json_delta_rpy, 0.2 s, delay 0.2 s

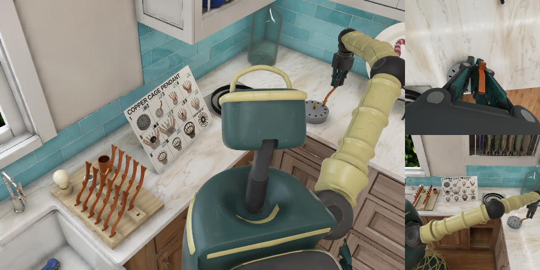R 837 -740 167, 0 -5 -100, -98 -22 1, 5. Base. Camera -445 257 1143, 72 -19 -66, -24 -97 1

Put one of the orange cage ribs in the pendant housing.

{"arm": {"position": {"x": -1.0, "y": 0.2, "z": 1.1}, "grip": 0.00}}
